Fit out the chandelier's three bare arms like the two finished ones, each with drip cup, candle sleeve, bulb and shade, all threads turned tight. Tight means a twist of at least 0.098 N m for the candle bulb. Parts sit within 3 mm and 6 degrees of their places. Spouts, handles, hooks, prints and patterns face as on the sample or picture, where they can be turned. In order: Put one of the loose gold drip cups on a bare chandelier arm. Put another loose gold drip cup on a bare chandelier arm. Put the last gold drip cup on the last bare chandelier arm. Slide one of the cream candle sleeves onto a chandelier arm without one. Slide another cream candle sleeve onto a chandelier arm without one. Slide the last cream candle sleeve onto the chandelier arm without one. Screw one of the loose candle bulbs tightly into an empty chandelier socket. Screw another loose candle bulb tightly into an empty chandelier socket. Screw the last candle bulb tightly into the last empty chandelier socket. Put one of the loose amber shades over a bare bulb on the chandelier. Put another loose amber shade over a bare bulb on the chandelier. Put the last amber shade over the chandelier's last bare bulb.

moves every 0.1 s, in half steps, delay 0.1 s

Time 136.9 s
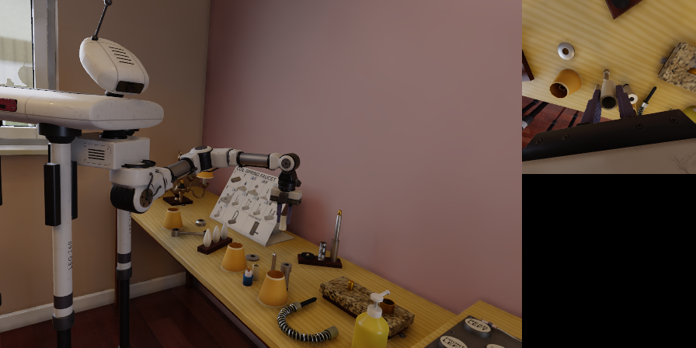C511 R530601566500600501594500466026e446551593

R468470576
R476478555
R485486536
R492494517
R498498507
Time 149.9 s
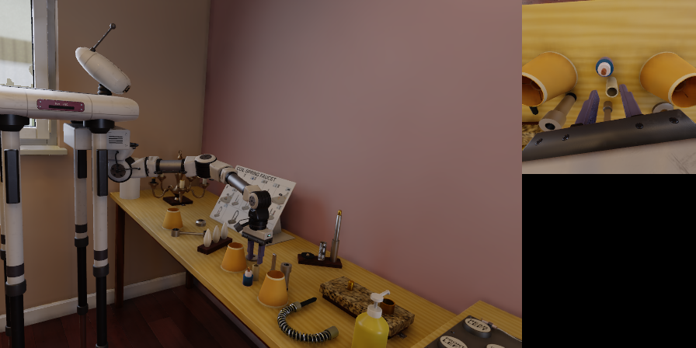C511 R508637549501600501426500567037e448562615

R508524512
R504536507
R502544501
R500544500
R500540500
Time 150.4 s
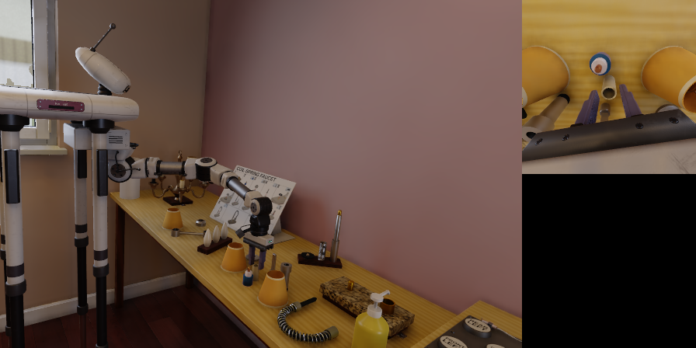C511 R509644551501600501426500567037e448566616

R500530500500498500500
R500520500
R500510500
hold
hold
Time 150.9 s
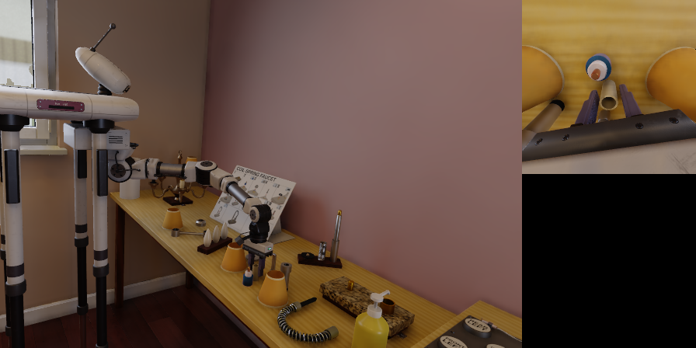C511 R509650551501600501426500567037e448570615

R500500500500500500497
hold
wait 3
R500500500500500500497
hold
R500500500500500500497
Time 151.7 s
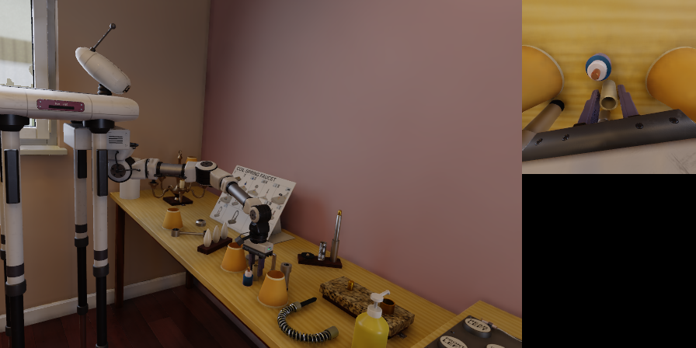C511 R509650551501600501426500567031e448570615

hold
R500500500500500500497
hold
R500500500500500500497
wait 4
R500486500
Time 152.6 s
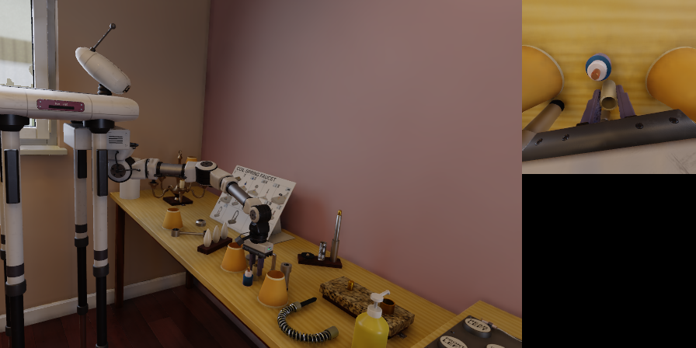C511 R509650551501600501426500567026e448570615

R500468500
R500440500
R500416500
R498396501
R495388504
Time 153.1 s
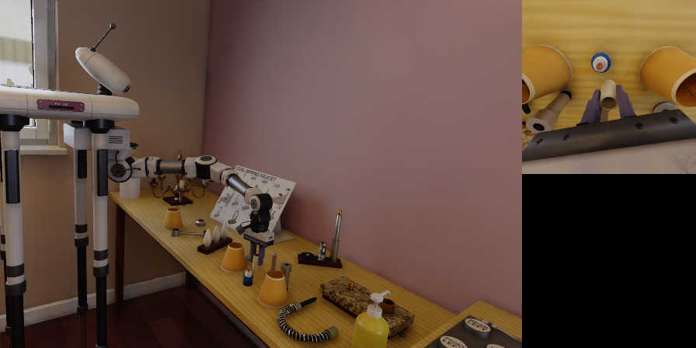C511 R509637551501600501425501567026e448564616

R484398517
R473418535
R455448559501502502500
R441468578
R431484591
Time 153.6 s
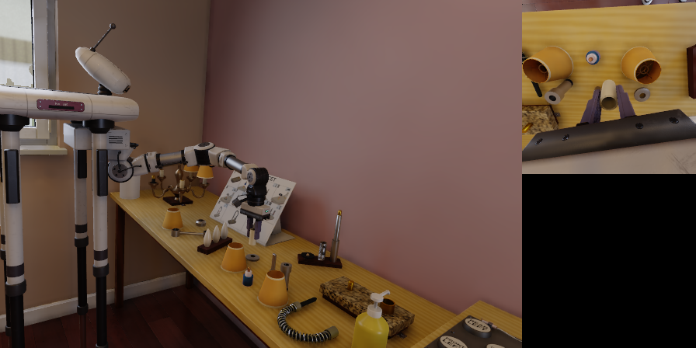C511 R503617559501600500426500567026e445551626

R426490595
R424492597
R424494597e444484606
R424492597e442506607
R422494598e437514604
